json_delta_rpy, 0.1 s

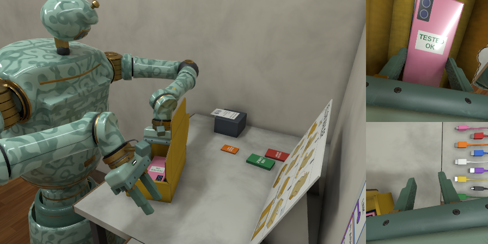R 536 -202 895, 56 4 -83, 10 -100 2, 40. L 424 50 817, 4 -26 -97, -98 -19 1, 70. Base. Camera 786 -617 1335, -35 83 -43, 92 39 1

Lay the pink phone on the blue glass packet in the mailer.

{"left": {"position": {"x": 0.3, "y": -0.3, "z": -3.5}, "grip": 0.59}}
